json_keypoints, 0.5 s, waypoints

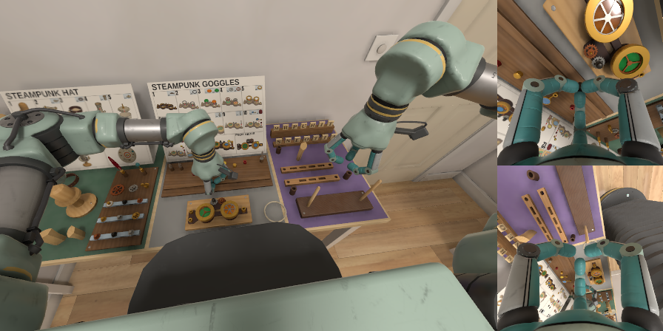R 344 -291 1034, 0 0 -100, -67 74 0, 16, tips 0 -16 132, 14 8 132, -14 8 133. L 432 60 875, 0 0 -100, -99 16 0, 6, tips 0 11 132, 9 -6 132, -10 -6 132. Base. Head -8 52. Camera 100 -12 1386, 61 -9 -79, -14 -99 0
{"right": {"points": [343.9, -291.5, 1154.4, 355.7, -304.1, 1034.4, 331.9, -277.6, 1034.5], "thumb": [0.0, -15.7, 132.1], "index": [13.6, 7.8, 132.3], "middle": [-13.9, 7.8, 132.7]}, "left": {"points": [431.4, 59.8, 995.0, 419.0, 61.9, 875.0, 444.7, 57.6, 875.0], "thumb": [0.0, 10.7, 132.3], "index": [9.5, -5.6, 132.4], "middle": [-9.8, -6.0, 132.4]}, "base": [0.0, 0.0, 0.000], "head": [-0.140, 0.907]}

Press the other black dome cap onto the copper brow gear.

{"right": {"points": [343.9, -290.5, 1154.3, 355.4, -304.1, 1034.4, 332.0, -277.6, 1034.3], "thumb": [0.0, -15.8, 132.2], "index": [13.9, 7.6, 132.2], "middle": [-13.2, 7.9, 132.5]}, "left": {"points": [392.6, 40.8, 983.1, 382.2, 42.6, 863.2, 401.7, 38.5, 863.1], "thumb": [0.0, 5.7, 129.3], "index": [3.5, -1.7, 128.3], "middle": [-3.0, -1.9, 127.4]}, "base": [0.0, 0.1, 0.000]}
